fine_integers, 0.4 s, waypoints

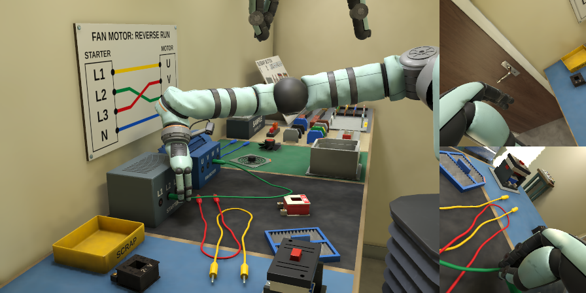R 618 -112 52, -1 1 -100, -6 100 1, 0, tips 16 34 104, 21 44 106, 6 46 107. L 465 312 392, 0 0 -100, -100 0 0, 80, tips 13 6 105, 18 -86 105, 3 -86 105. Base. Camera 558 702 391, -2 -96 -27, -100 2 -1
61837,-11237,5228,1017,-31349,-125,0,1591,3412,10401,2113,4354,10572,556,4606,10655,46521,31220,39249,22188,-22234,57,7952,1269,641,10450,1785,-8555,10545,345,-8587,10528,0,0,0

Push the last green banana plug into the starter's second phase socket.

62790,-11705,5219,964,-31376,-94,0,1994,7311,7703,1342,2191,9312,342,2299,9144,46677,31156,39194,22188,-22235,13,7957,1284,675,10468,1779,-8582,10557,341,-8593,10522,19,3,1
